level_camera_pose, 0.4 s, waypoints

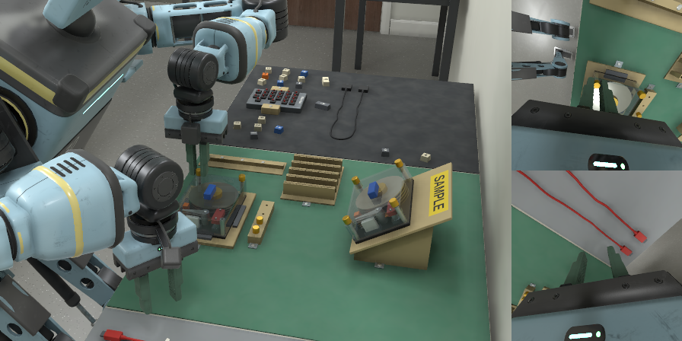R -142 692 798, 0 100 0, -81 0 -59, 39. L -114 701 1186, 0 100 1, 98 0 -22, 12. Base. Camera 765, 0 51 86, 100 0 0
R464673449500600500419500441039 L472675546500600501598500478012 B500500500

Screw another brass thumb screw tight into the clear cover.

L472675546500600500597500477027
